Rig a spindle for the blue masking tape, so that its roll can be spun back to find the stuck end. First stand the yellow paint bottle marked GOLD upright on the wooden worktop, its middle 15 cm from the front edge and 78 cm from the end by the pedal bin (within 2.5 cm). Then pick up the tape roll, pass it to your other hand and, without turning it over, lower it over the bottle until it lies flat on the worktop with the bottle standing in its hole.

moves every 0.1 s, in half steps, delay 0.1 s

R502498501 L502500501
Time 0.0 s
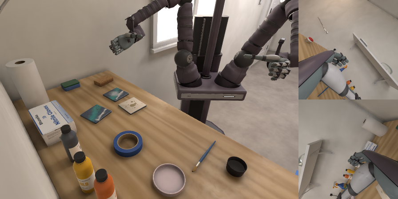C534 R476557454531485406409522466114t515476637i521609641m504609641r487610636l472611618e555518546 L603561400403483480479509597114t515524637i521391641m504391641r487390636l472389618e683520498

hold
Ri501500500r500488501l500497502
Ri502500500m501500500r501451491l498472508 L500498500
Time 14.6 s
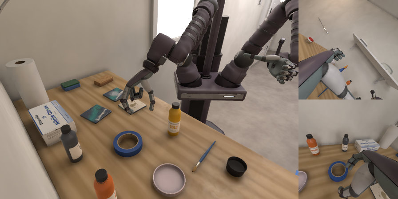C534 R491601379511591460401508491060t515504640i523580641m506579641r491532570l478532563e570525476 L603561399403483480478508597114t515548620i521367623m504367623r487366619l469366600e683520498

R387552451515540485500
R401548459514534487500
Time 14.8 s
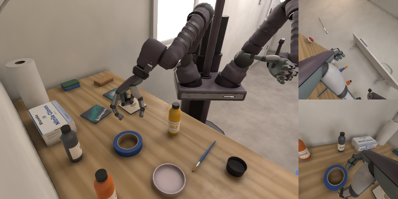C534 R481605374511592463401513504060t515504640i523580641m506579641r491532570l478532563e563531466 L603561399403483480478508597114t515548620i521367623m504367623r487366619l469366600e683520498

R421540470510528490500
R450524484506518494500
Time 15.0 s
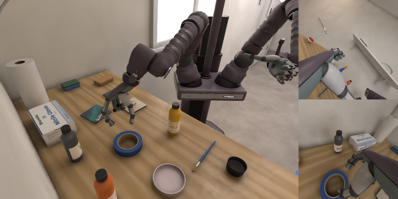C534 R473609371511593466402517514060t515504640i523580641m506579641r491532570l478532563e556538457 L603561399403483480478508597114t515548620i521367623m504367623r487366619l469366600e683520498

hold
hold
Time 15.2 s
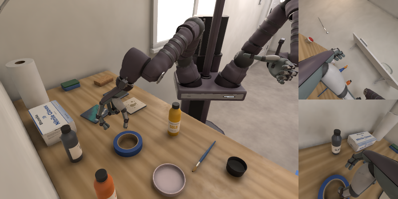C534 R469612369511594467404518520060t515504640i523580641m506579641r491532570l478532563e551543453 L603561399403483480479508597114t515548620i521367623m504367623r487366619l469366600e683520498

hold
hold
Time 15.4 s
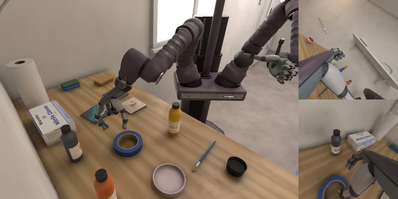C534 R468612369511594467404518520060t515504640i523580641m506579641r491532570l478532563e550544452 L603561399403483480479509597114t515548620i521367623m504367623r487366619l469366600e683520498

hold
R503512499t500512500i500487500m500487500
R502528496
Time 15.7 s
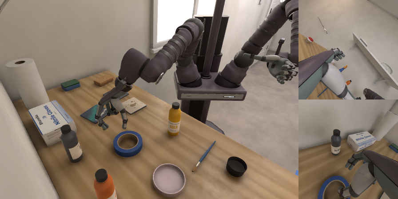C534 R468612369511594467404518520059t515505640i523579641m506579641r491532570l478532563e550544452 L603561399403483480479509597114t515548620i521367623m504367623r487366619l469366600e683520498

R503546495i500492499m500493499
R501554494t500504499i500496499m500496499
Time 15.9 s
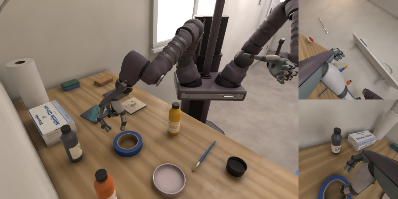C534 R469615369511594467404518520038t515515640i523568641m506568641r491532570l478532563e550545451 L603561399403483480479509597114t515548620i521367623m504367623r487366619l469366600e683520498

R502552496t500503500
R501546498t500495500
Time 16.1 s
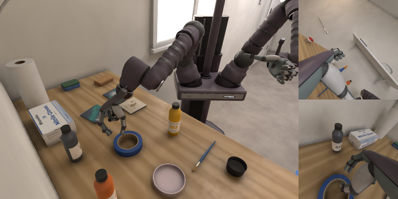C534 R469619368511594467404518520034t515517639i523566640m506566640r491532570l478532563e551546450 L603561399403483480479508597114t515548620i521367623m504367623r487366619l469366600e683520498

R502540501t501511498i499491498m500492498r500501498l500500498
R501534503t500507499i500498499m500498499r500501500l500500499
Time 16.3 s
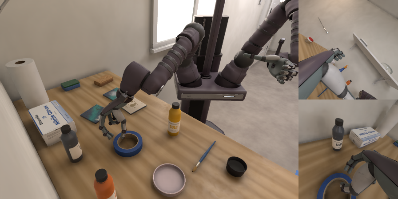C534 R469624368511594467404518520034t515515640i523565640m506565640r491532570l478532563e551548448 L603561399403483480479508597114t515548620i521367623m504367623r487366619l469366600e683520498

R501522503t501518497i499494498m500494498r500501498l500500498
Rt499495501i501505502m500505502r500500502l500500501
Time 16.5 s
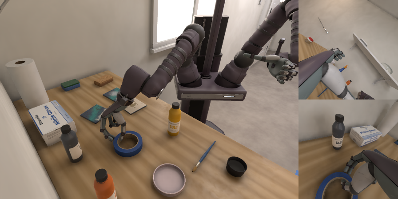C534 R469626368511594467404518520022t515524638i523561639m506561639r491533569l478532561e551549448 L603561399403483480479508597114t515548620i521367623m504367623r487366619l469366600e683520498

Ri501504502
Rt499490502r500499502
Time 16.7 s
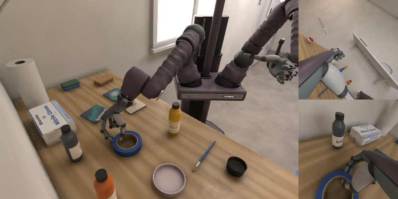C534 R469627368511594467404518520023t515524639i523563640m506563640r491533569l478532562e551550447 L603561399403483480479508597114t515548620i521367623m504367623r487366619l469366600e683520498

Rt500497500m500501500
hold
R499500502t500506500i500495500m500495500 Lt500495505i500505505m500505505r500506505l501506506
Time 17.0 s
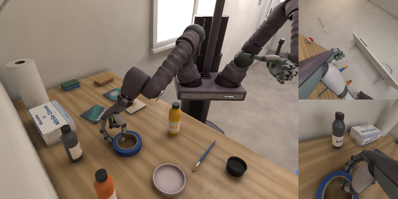C534 R469627368511594467404518520031t515519640i524565641m506565641r491532571l478532562e551550447 L603561399403483480479509597114t515548620i521367623m504367623r487366619l469366600e683520498

R499504502t500505500
Rt500505500i500494500m500495500 Li500505504m500505504r500506504l501505505
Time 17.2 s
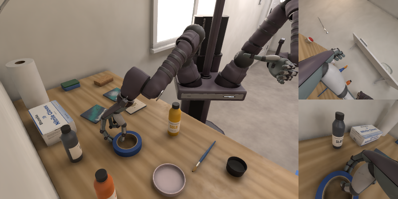C534 R469627368511594467404518520028t515520639i524563641m506564641r491532570l478532562e551550447 L603561399403483480479508597114t515547622i521368625m504368624r487367620l469368602e683520498

Rt500504500i500494500m500495500 Li500506504m500505504r500505504l501504504
Ri500494500m500495500 Lm500505504
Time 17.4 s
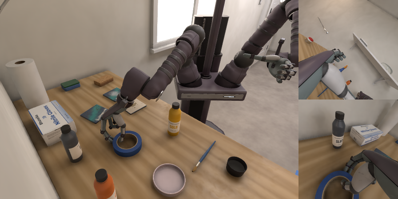C534 R469628368511594467404518520021t515524639i524559641m506560641r491532570l478532562e551550447 L603561399403483480479508597114t515543625i521372628m504372628r487372624l470372606e683520498

Rt500504500i500494500m500495500 Lt500499501
Rt500499500i500494500m500500499 Lt500497503i500501501r500501501
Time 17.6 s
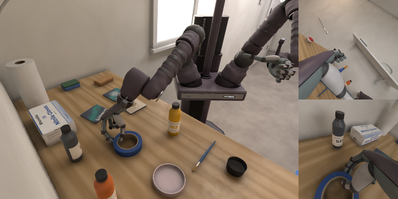C534 R468628368511594467404518520015t515526640i524555641m506557641r491532570l478532562e551550447 L603561399403483480479508597114t515543626i521376631m504375631r487375626l470375608e683520498

Rt501507498i499496498m500496498r500500499 Lt500498501i500501501
R502492501500496500500t502523493i497490495m500489495r500501497l500500498 L490500501498502499500t500491505i500506503m500503501
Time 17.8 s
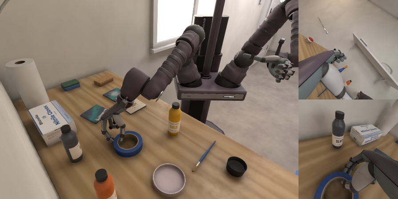C534 R468628368511594467404518520014t515525640i524553642m506556641r491532570l478532562e551550447 L603561399403483480479509597114t515541627i521376632m504377632r487375627l470375609e683520498

R503482504500490500500t504536486i496485492m499484492r500500496l500500497 L472502501496508495500t500498501i500501500m500501500
R504464505499478502500i496484492m499484492r500500496 L444504501490516490500i500498499m500499500
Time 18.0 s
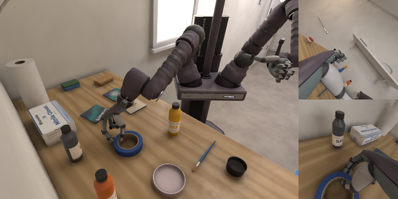C534 R469628368511594467404518520011t515527639i524552641m506555640r491532569l478532562e551550447 L603561399403483480479509597114t515538629i521379633m504377632r487376627l470375609e683520498

R507448508499468502500t504534487i496482492m499482491r500501496l500501497 L413506500485524485500
R511434509499458502500t504534487i496482491r500501496l500501497 L391508499486528481500
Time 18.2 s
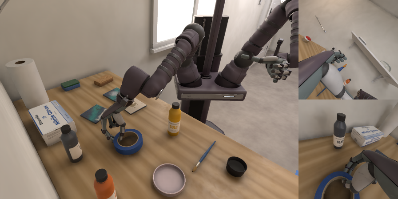C534 R469626368512594468403518515010t514529639i523553641m506555640r491532566l478532560e550548448 L599561399402485484483511598114t515537629i521378632m504378632r487376627l470375609e682520495

R516428513499454502500t505538484i496480490m498480489r500501497l500501497 L375510499489528478500
R521426516499452502500m498480489r500501497l500501497 L368510503493524476500
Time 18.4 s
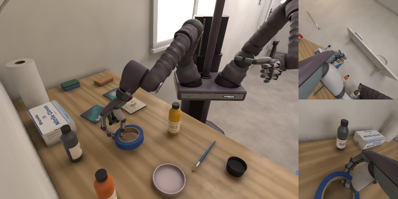C534 R470621368515594469402517504010t514529639i523553641m507555640r491533564l478533558e549544452 L590562400401490493491516598114t515538629i521377632m504377632r487376627l470375609e679521490

R524426518499450502500i498479489r500501497l500501497 L367510504497518476500
R528428520500450500500m503483490r500501497l500501497 L367510504501510473500
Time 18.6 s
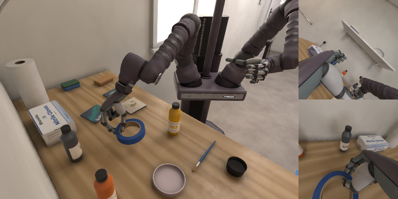C534 R471615370519594471402517490009t515529639i520553641m502553640r491534562l478534556e547539458 L579564400400497501500519598114t515538629i521377632m504377632r487376627l470375609e675521485

R531430522499450502500 L366510506506504469500
R537432525499450502500i492482491m499480489r500502498l499501498 L371510506509498464500
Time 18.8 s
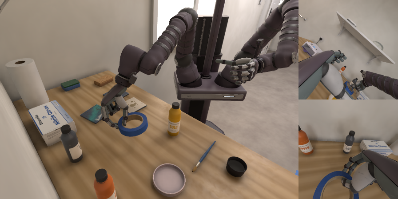C534 R474609371522594474404516476009t515529639i527551640m506554640r491535560l478534554e544534463 L568565400400504505506519598114t515538629i521377632m504377632r487376627l470375609e671522481

R542432528497450501500 L382508508512492461500
R544434531499450502500 L398508507513484459500
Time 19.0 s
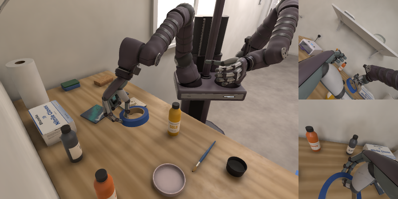C534 R477604373525594478409516462009t513529639i526551640m507556641r491535558l477535552e541530469 L556567401401513506508516598114t515538629i521377632m504377632r487376627l470375609e667522480

R548436533500450500500 L414506507512480458500
R552438533500450500500i497479489m500479488 L429504509512476458500
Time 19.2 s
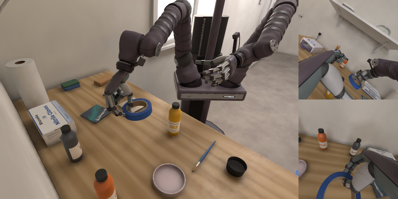C534 R480599376528594481415515450009t513529639i522553641m505555641r491536558l477535552e538527476 L547568401403525504507511599114t515538629i521377632m504377632r487376627l470375609e662521479

R554438534499452502500 L441504508511476460500
R554442534499452502500 L448504508510474462500
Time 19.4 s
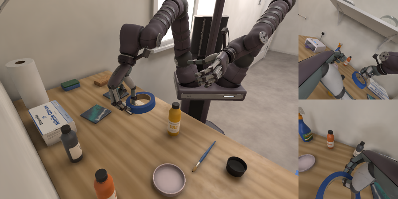C534 R484594378530594485423515438009t514529639i523552641m507555641r491536558l477535552e536524482 L540570401407536499502507600114t515538629i521377632m504377632r487376627l470375609e659521480

R554444534499452502500i496482490 L450504507508474461500
R547450531500458500500 L449506506508472461500
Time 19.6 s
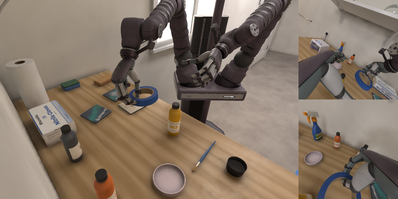C534 R489589381531595489432514428009t514529639i524551640m511555641r491536558l477535552e534523487 L536571401412546494495504600114t515538629i521377632m504377632r487376627l470375609e654520481

R538460526500466500500 L444508506507472463500
R529472518500476500500t507538484i494483492m494478487 L437510506505472462500
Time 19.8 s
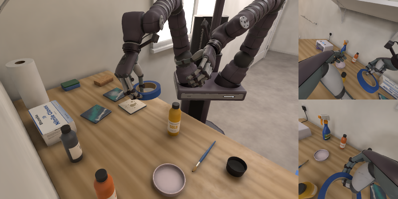C534 R493585384531595493443513419009t514529639i526550640m511555641r491536558l477535552e532522492 L532572401418556488488503599114t515538629i521377632m504377632r487376627l470375609e648520482

L436512504505472462500
L428516502502476467500
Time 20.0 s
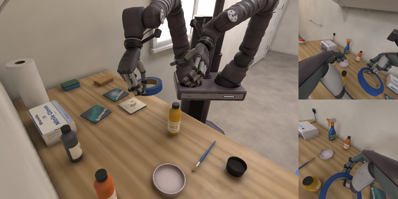C534 R496582386532595496449513415009t514529639i526550640m510555641r491536558l477535552e531521494 L527573401426565483480503598114t515538629i521377632m504377632r487376627l470375609e640521482

L423524494501482478500
R504496502 L418528487501490487500
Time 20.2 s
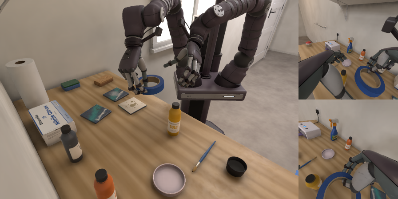C534 R496582386532595496451513414009t515529639i526551641m507555641r491536558l477535552e531521494 L521575401435573479473504596114t515538629i521377632m504377632r487376627l470375609e631524481

L419528481
L427522480
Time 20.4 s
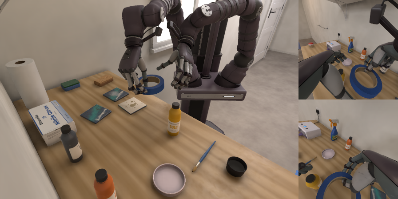C534 R496582386532595496451513414009t515529639i526552641m506555641r491536558l477535552e531521494 L514577400439576477470505595114t515538629i521377632m504377632r487376627l470375609e622528480

Rt507537483i494481490 L439514482
L457506487
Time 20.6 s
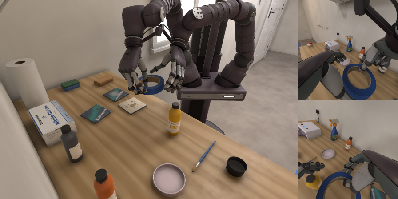C534 R496581386532595496451513414009t515529639i526552641m506555641r491536558l477535552e531521494 L508580398441577477469505595114t515538629i521377632m504377632r487376627l470375609e615532477

L478502495
hold
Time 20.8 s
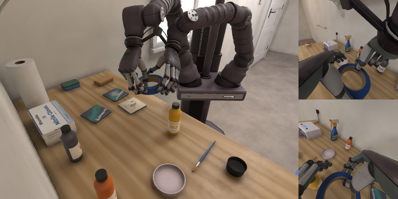C534 R496581386532595496451513414009t516529639i527551641m506555640r491536558l477535552e531521494 L503581396441577477469505595114t515538629i521377632m504377632r487376627l470375609e611536475

hold
hold
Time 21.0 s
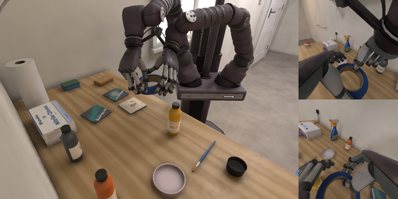C534 R496581386532595496451513414008t516529639i527551641m506554640r491536558l477535552e531521494 L502581396440577477469505595114t515538629i521377632m504377632r487376627l470375609e610537475

L502498501
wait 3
R505496503
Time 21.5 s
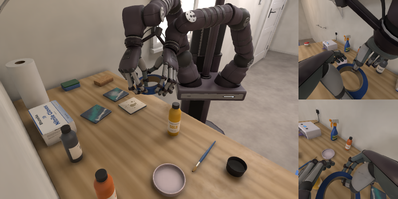C534 R496581386532595496451513414008t516529639i527551641m506554640r491536558l477535552e531521494 L502581396440577477469505595114t515538629i521377632m504377632r487376627l470375609e610537475

hold
hold
Rt506537484i492480489
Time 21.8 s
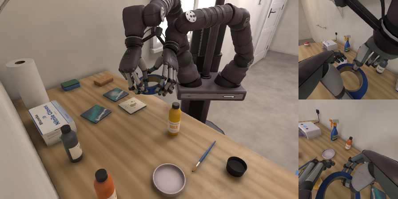C534 R497581386532595496451513414008t516529639i527551641m506554640r491536558l477535552e531521494 L502581396440577477469505595114t515538629i521377632m504377632r487376627l470375609e610537475

hold
hold
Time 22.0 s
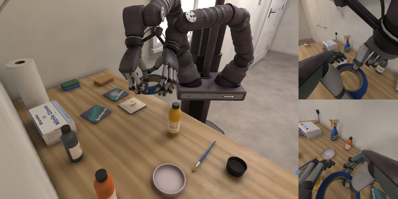C534 R497581386532595496451513414008t516529639i529551641m506554640r491536558l477535552e531521494 L502581396440577477469505595114t515538629i521377632m504377632r487376627l470375609e610537475

L501496503502500496500
L500494504502500492500
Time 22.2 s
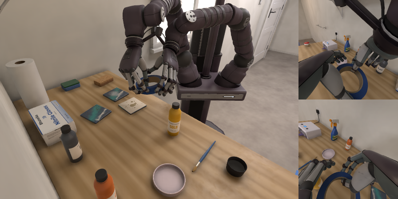C534 R497581386532595496451513414008t516529639i530549640m506554640r491536558l477535552e531521494 L502581396440577477469505595114t515538629i521377632m504377632r487376627l470375609e610537475

L497490505505500487500
Rt506538483i488481489 L496490507505500482500
